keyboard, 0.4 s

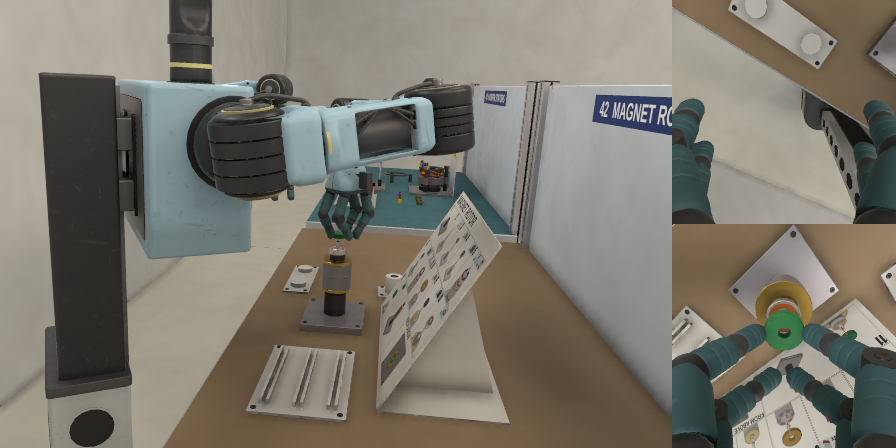R 32 277 1098, 0 100 0, 71 0 70, 25, tips 19 -20 130, 19 21 131, -19 9 128, -19 -10 127. L -132 239 1311, 0 100 0, 43 0 -90, 112, tips 19 66 131, 19 -66 131, -19 -66 131, -19 66 131. Base. Camera 1314, 1 23 97, 100 -5 0

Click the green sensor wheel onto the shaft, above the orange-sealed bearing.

R> d1 f3 x14
